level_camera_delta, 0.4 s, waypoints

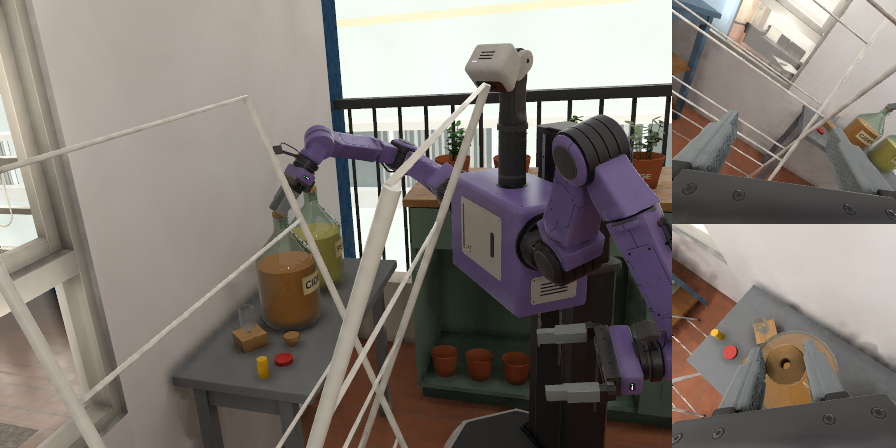R -194 454 1533, -59 75 -29, -44 0 90, 41. L 286 526 812, -97 12 22, 16 -39 91, 94. Base. Camera 780, -3 32 95, 100 9 0

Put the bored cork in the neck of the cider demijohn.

R498507501500500498489 L498500501500500500500 B500500500
